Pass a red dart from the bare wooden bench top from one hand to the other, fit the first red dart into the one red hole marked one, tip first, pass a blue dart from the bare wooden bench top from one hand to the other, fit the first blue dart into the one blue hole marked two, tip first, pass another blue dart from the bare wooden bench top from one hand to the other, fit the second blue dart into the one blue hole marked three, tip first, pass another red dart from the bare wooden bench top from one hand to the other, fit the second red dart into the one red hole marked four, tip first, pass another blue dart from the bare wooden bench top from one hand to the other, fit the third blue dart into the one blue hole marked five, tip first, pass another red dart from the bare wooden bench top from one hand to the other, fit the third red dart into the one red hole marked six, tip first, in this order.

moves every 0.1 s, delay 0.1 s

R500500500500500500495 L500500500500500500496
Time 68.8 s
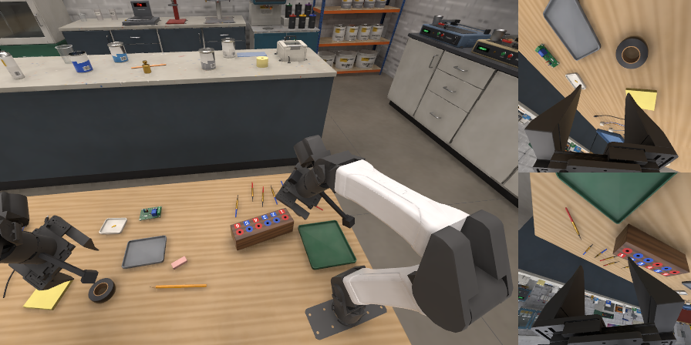C541 R535639368479583551442532425075 L392643323485587547448534421075

R498500501497507502500 L508498504500502497500
R494499502493517505485 L520495510500506492491
R485498509488530508500 L537489521500512485500
R475497519485543511488 L554482532500518480490
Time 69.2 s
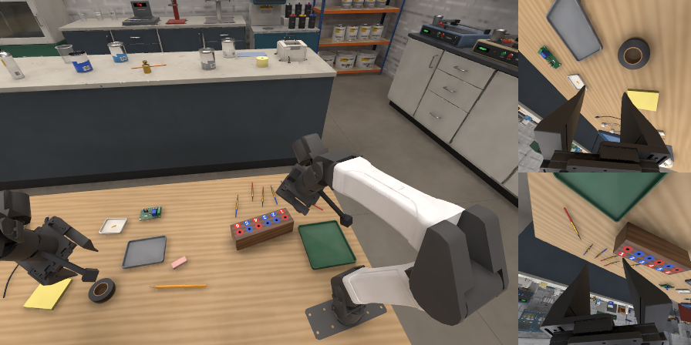C541 R533639369480585550435527429058 L396642326490587547446535424062

R464501530483552513500 L569477539500523476500
R456508540483557513487 L580475541499526474490
R450518546484559512500 L587475537498527474500
R446526549486558510494 L590475532496528473491
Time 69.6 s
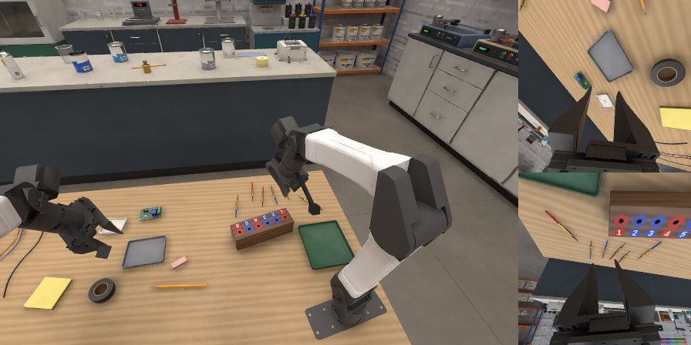C541 R522639380489589543411511456033 L412636338515587548438546437042

R449532548490550509500 L591476525494527474500
R455536544495538507500 L591477518493526476496
R471534533497526504500 L580481511493522480500
R487529520498515501500 L562487506494517486500
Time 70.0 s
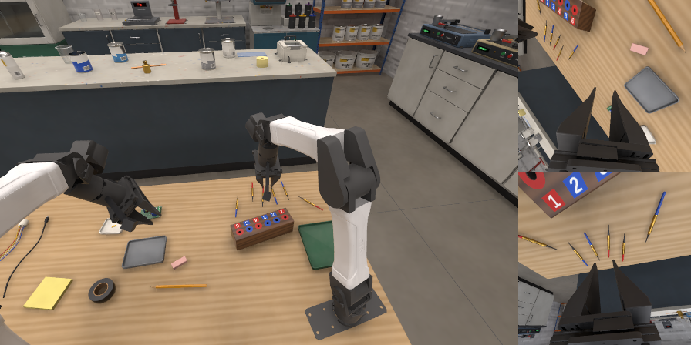C541 R505650396499593536400500498027 L441629349548580536433559456029

R497520511 L540492502495511491500
R501511505
hold
R501503503501502500500
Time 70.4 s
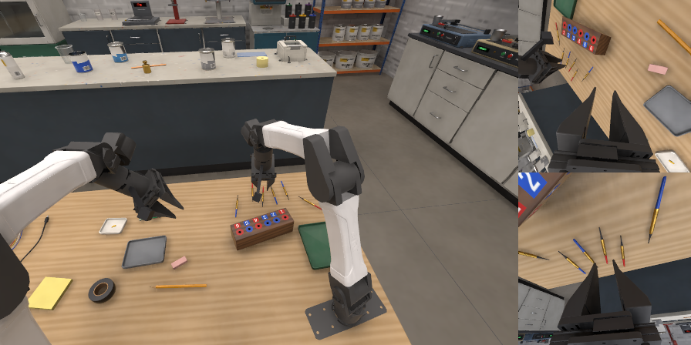C541 R505654398501594535400500505027 L450628351556578529433563460029

hold
hold
R500502504
R498507510503502501500
R497513516505504502500
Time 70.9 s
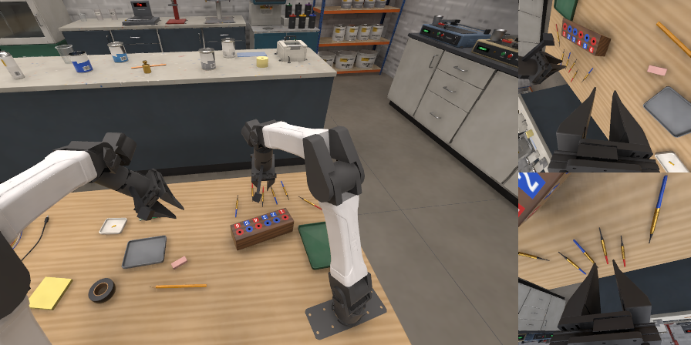C541 R505655398502594535400500505027 L450628350556578528433562460029

R498522519506505502500
R499529519
R500530516504504501500
R500528513503502500500
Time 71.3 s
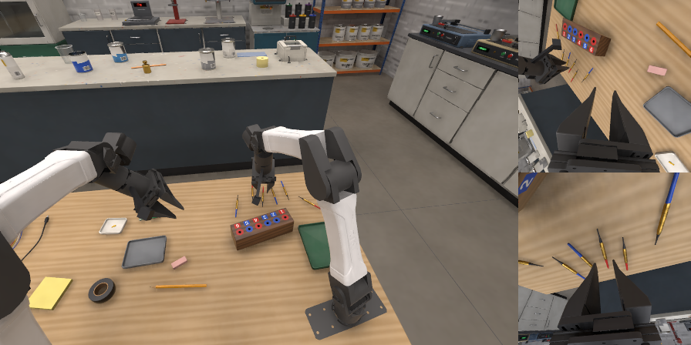C541 R505662401502593536400499508027 L450628350556578528433562460029

R501522508502502500500
R502518504500501499500
hold
R501507503
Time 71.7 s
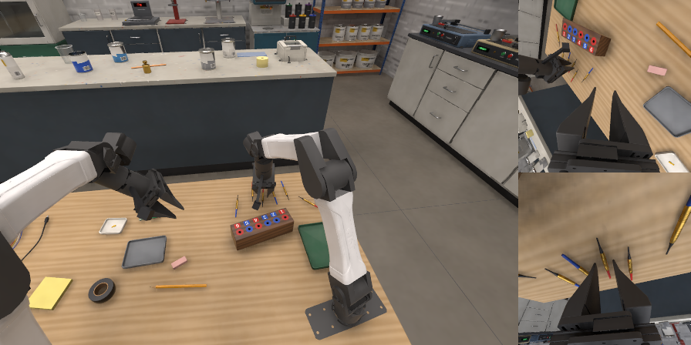C541 R505668402503593536400499509027 L450628350556578528433562460029

R501506503501501499473
hold
hold
hold
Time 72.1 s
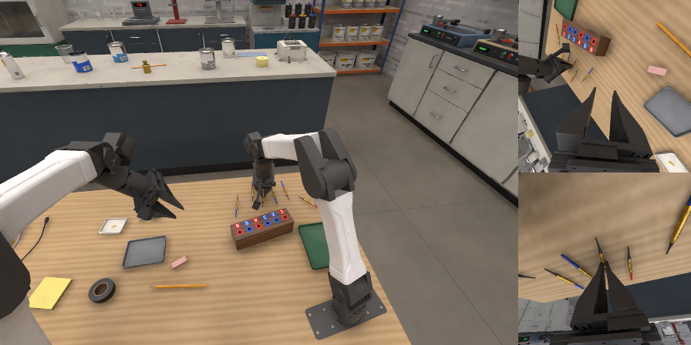C541 R505668402503593536400499509006 L450628350556578528433562460029

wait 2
R502495495498500498500 L509497502496501497500
R501483489496499498500 L517495508494503496500
R499468486496496499500 L531493520493505493500
R496454484498491501500 L545492529492508491500
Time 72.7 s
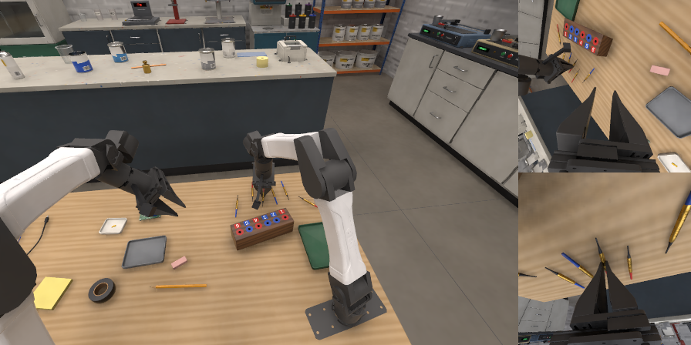C541 R504665402503593536400500508006 L454627354558578526433563461029

R484445480504479505500 L556495534492510490500
R472443474511467510500 L563500535492511489500
R465448458515456512500 L564508530493510490500
R464457444518450513500 L559514525494509492500
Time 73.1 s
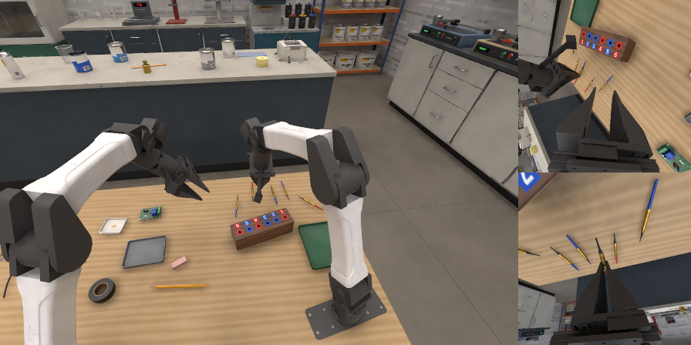C541 R500650396492591540401495491006 L469626366565573519434567467029

R469466437520448512500 L546515516496506494500
R476474435520450512500 L532513509498504496500
R484483445517460509500 L517508502
R491489458512472507500
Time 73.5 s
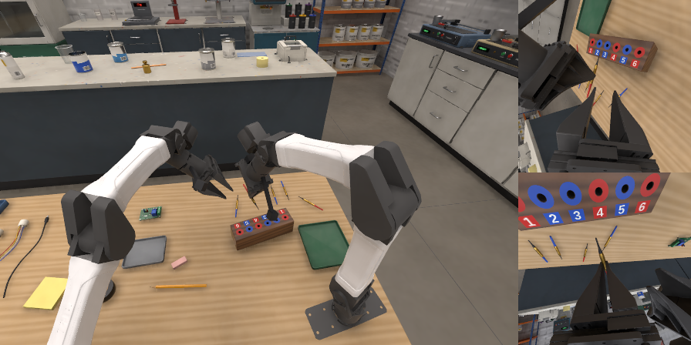C541 R494640373460581543418490443006 L483631372570570512435570470029

R494494476508483505500
hold
hold
hold
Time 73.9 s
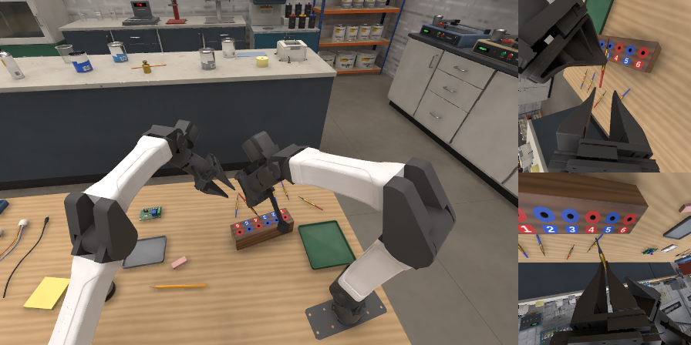C541 R493639366452578541427491432006 L483631372570570513435570470029

hold
L511501505502498499500
L520503509504496500500
L527513507503496501500
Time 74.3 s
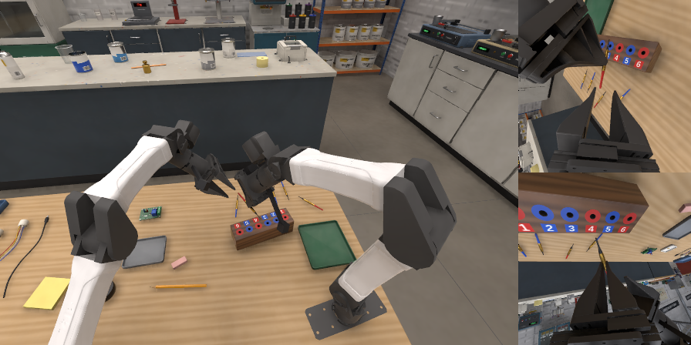C541 R493639367452577541427491432006 L484631372570570512435570470029

L530520504502498501500
L523520502501498501500
L514515502500499501471
L507509503
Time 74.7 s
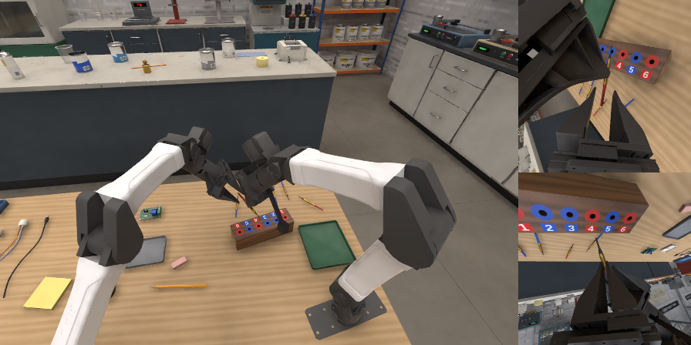C541 R493639367452577541427491432006 L492637371570571512435569469028

hold
hold
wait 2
R497497500501499501515
hold
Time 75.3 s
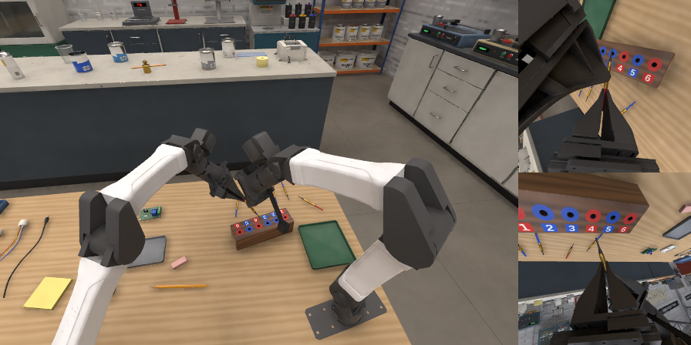C541 R493639367452577541428491432006 L493637371570570512435570470004

hold
hold
R503497497500499500500 L500501504503500501500
R513495490497498497500 L501497505507502502500
R526490488495498493500 L505494506517507506500
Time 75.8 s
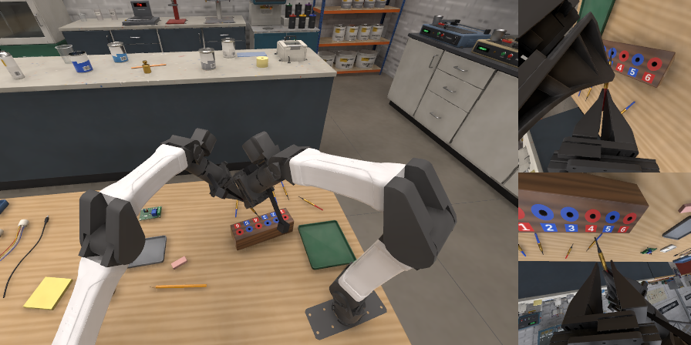C541 R493639367452577542428491432021 L493638371570571513435570470004

R539484491493497490500 L510491509529513510500
R552480503493498487503 L518487510540518515500
R563481516493500486500 L526480512550522517500
R572487525492502486500 L532473515557523518500
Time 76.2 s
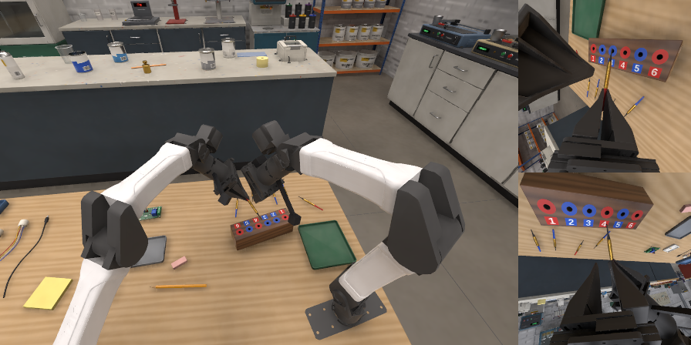C541 R505631370458581541425495434024 L499635371565572522426567498004

R579495529491503486500 L536470518560523519500
R582503528491504488500 L538467520562522519500
R582510524491504490500 L541463520564520519500
R572515517491504493503 L540462515562517518500
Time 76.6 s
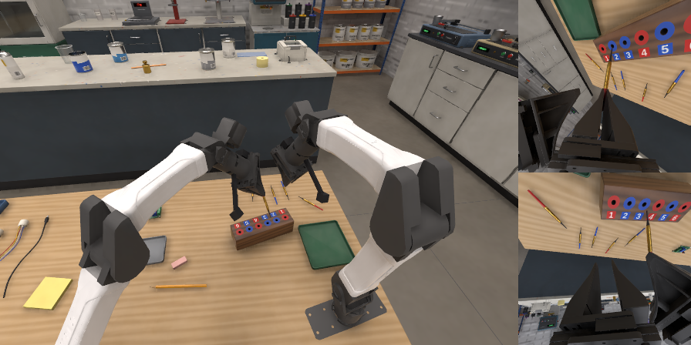C541 R529630382472587540418500442024 L511628371562566543422543546004

R557516510491504496500 L539465508557514516500
R537513504493502498500 L534474501546512512500
L526489495530509509500
R506504498497499501500 L518503494517506507500
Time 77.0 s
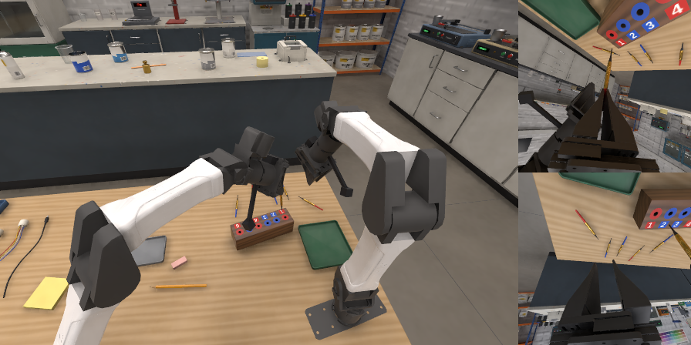C541 R544634385478591535415500447027 L523624368562553558428507569004

R501501497 L511511498508503505500
L506513501
L504511504502500502500
L502509504
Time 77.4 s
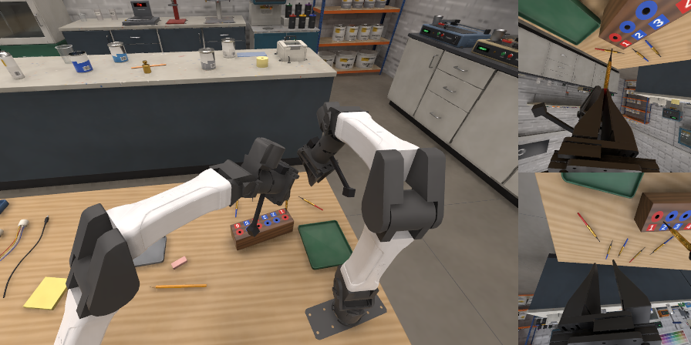C541 R545635385478591534415499447027 L525627366561553559430500572004

hold
hold
R499500499
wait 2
L501503503501500500500
L501506502500500501500
L501511502499500501500
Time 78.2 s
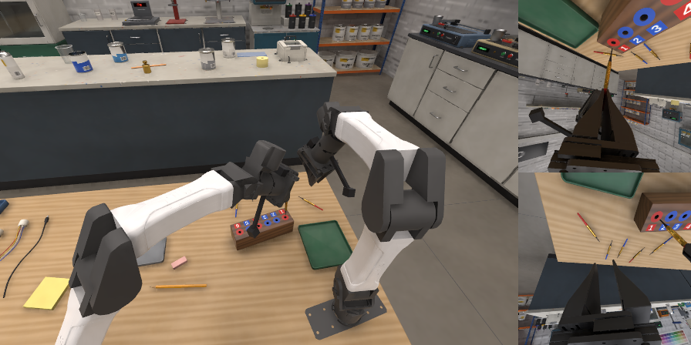C541 R545635385478591534415499447027 L526628366561553559430500572004

L502515503498500502500
L502520505
L503524506
L503527506499500502500
